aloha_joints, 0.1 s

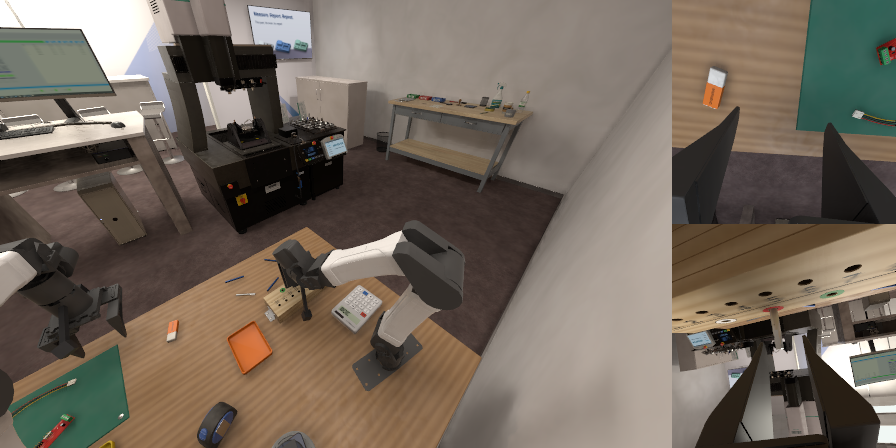R joints 32 -13 142 0 117 20, 386 -169 77, 83 -1 -56, 1 100 0, 32. L joints 0 25 74 82 88 3, 398 293 122, -1 -4 -100, -6 100 -4, 75. Camera -86 -45 658, 67 -41 -62, -52 -85 0
[-0.005, 0.437, 1.287, 1.424, 1.535, 0.056, 1.00, 0.563, -0.220, 2.472, -0.003, 2.037, 0.348, 0.43]

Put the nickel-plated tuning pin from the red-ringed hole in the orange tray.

[-0.005, 0.437, 1.287, 1.424, 1.535, 0.056, 1.00, 0.547, -0.194, 2.471, -0.029, 2.020, 0.339, 0.43]
